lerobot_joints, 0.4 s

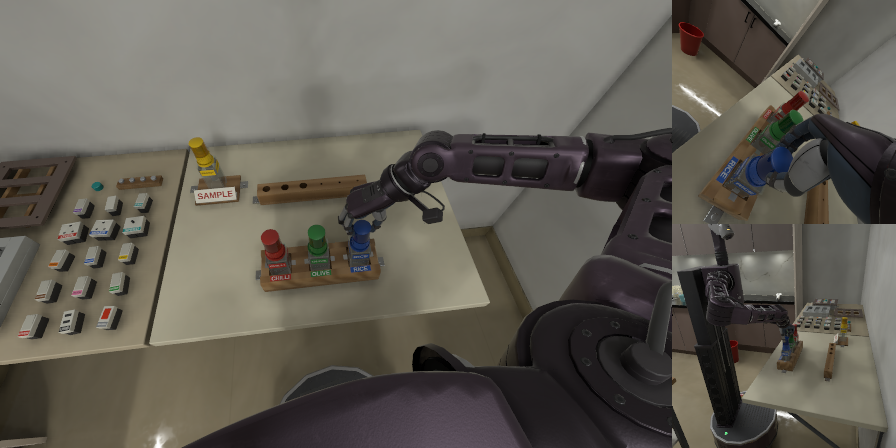R joints 72 70 -93 120 95 -43 -35, 384 -168 170, 0 0 -100, 26 97 0, 26, tips 13 19 104, 19 58 105, 5 57 105, -9 36 47, -18 35 43. Torso joints 773. Base. Head -19 58. Camera 116 -25 660, 51 -17 -84, -32 -95 0
{"j1.pos": 71.8, "j2.pos": 70.2, "j3.pos": -93.3, "j4.pos": 119.6, "j5.pos": 94.9, "j6.pos": -42.8, "j7.pos": -34.7, "grip.pos": 33, "thumb_x.pos": 12.7, "thumb_y.pos": 18.5, "thumb_z.pos": 104.4, "index_x.pos": 19.1, "index_y.pos": 57.8, "index_z.pos": 105.4, "middle_x.pos": 5.2, "middle_y.pos": 57.4, "middle_z.pos": 104.7, "ring_x.pos": -8.8, "ring_y.pos": 36.2, "ring_z.pos": 47.2, "little_x.pos": -18.3, "little_y.pos": 35.3, "little_z.pos": 43.0, "t1.pos": 773.1, "forward.pos": 0.0, "left.pos": 0.0, "turn_left.pos": 0.0, "pan.pos": -18.6, "tilt.pos": 57.6}

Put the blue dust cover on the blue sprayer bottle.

{"j1.pos": 69.8, "j2.pos": 69.3, "j3.pos": -94.1, "j4.pos": 117.8, "j5.pos": 94.2, "j6.pos": -41.0, "j7.pos": -36.2, "grip.pos": 14, "thumb_x.pos": 16.1, "thumb_y.pos": 51.8, "thumb_z.pos": 90.9, "index_x.pos": 18.1, "index_y.pos": 39.9, "index_z.pos": 99.3, "middle_x.pos": 4.7, "middle_y.pos": 42.8, "middle_z.pos": 98.2, "ring_x.pos": -9.1, "ring_y.pos": 36.5, "ring_z.pos": 47.1, "little_x.pos": -18.0, "little_y.pos": 35.3, "little_z.pos": 43.0, "t1.pos": 773.6, "forward.pos": 0.0, "left.pos": 0.0, "turn_left.pos": 0.0, "pan.pos": -18.5, "tilt.pos": 57.6}
